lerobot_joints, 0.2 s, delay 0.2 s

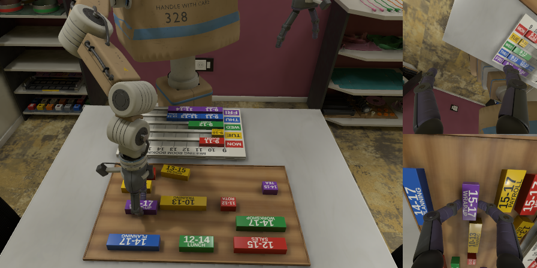R joints 93 23 -128 49 -60 24 -28, 505 -364 30, 0 -1 -100, -87 50 -1, 27, tips 0 -22 146, 0 22 147. L joints 140 33 -114 117 -75 37 -99, 339 241 292, 0 0 -100, 0 -100 0, 126, tips 0 75 146, 0 -74 147. Torso joints 461. Base. Camera 1013 -471 661, -68 38 -63, 48 88 0
{"right_j1.pos": 92.6, "right_j2.pos": 22.9, "right_j3.pos": -128.4, "right_j4.pos": 48.9, "right_j5.pos": -59.8, "right_j6.pos": 23.9, "right_j7.pos": -27.8, "right_grip.pos": 21, "right_thumb_x.pos": 0.0, "right_thumb_y.pos": -21.7, "right_thumb_z.pos": 146.4, "right_index_x.pos": 0.0, "right_index_y.pos": 21.5, "right_index_z.pos": 146.9, "left_j1.pos": 139.5, "left_j2.pos": 32.6, "left_j3.pos": -114.0, "left_j4.pos": 117.0, "left_j5.pos": -75.3, "left_j6.pos": 36.5, "left_j7.pos": -99.3, "left_grip.pos": 100, "left_thumb_x.pos": 0.0, "left_thumb_y.pos": 74.6, "left_thumb_z.pos": 146.0, "left_index_x.pos": 0.0, "left_index_y.pos": -74.1, "left_index_z.pos": 146.5, "t1.pos": 461.4, "forward.pos": 0.0, "left.pos": 0.0, "turn_left.pos": 0.0}

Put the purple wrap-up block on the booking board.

{"right_j1.pos": 96.1, "right_j2.pos": 25.4, "right_j3.pos": -126.3, "right_j4.pos": 54.1, "right_j5.pos": -63.0, "right_j6.pos": 22.1, "right_j7.pos": -25.3, "right_grip.pos": 8, "right_thumb_x.pos": 0.0, "right_thumb_y.pos": -10.9, "right_thumb_z.pos": 142.8, "right_index_x.pos": 0.0, "right_index_y.pos": 5.1, "right_index_z.pos": 141.4, "left_j1.pos": 139.6, "left_j2.pos": 32.6, "left_j3.pos": -114.0, "left_j4.pos": 117.1, "left_j5.pos": -75.3, "left_j6.pos": 36.5, "left_j7.pos": -99.2, "left_grip.pos": 100, "left_thumb_x.pos": 0.0, "left_thumb_y.pos": 74.6, "left_thumb_z.pos": 146.0, "left_index_x.pos": 0.0, "left_index_y.pos": -74.1, "left_index_z.pos": 146.5, "t1.pos": 461.4, "forward.pos": 0.1, "left.pos": 0.0, "turn_left.pos": 0.0}
